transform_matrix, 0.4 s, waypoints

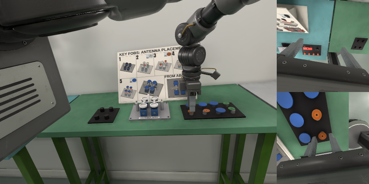R 517 -397 46, 0 0 -100, -99 -16 0, 35. L 564 386 346, 0 0 -100, 0 -100 0, 110. Base. Camera -61 -374 348, 88 30 -36, 28 -95 -12
right matrix: 0.156 -0.988 -0.002 0.517 -0.988 -0.156 0.000 -0.397 0.000 0.002 -1.000 0.046; gripper: 0.035
left matrix: 1.000 0.000 -0.001 0.564 0.000 -1.000 0.000 0.386 -0.001 0.000 -1.000 0.346; gripper: 0.110
base: 0.000 0.000 0.000

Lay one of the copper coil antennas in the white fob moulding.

right matrix: 0.156 -0.988 -0.001 0.518 -0.988 -0.156 0.000 -0.396 0.000 0.001 -1.000 0.032
